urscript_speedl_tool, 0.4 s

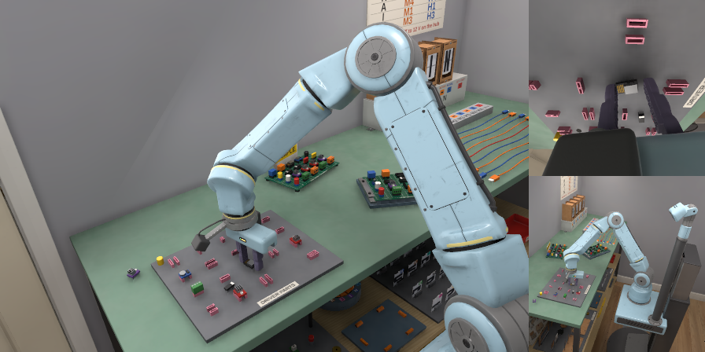R -85 550 681, 1 100 0, 75 0 -66, 31. Base. Camera 577, -4 47 88, 100 8 0

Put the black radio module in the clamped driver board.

speedl(in_tool([0.000, 0.000, 0.000, 0.00, 0.00, 0.00]), a=5)
rq_move(255)
set_base([0.000, 0.000, 0.000])
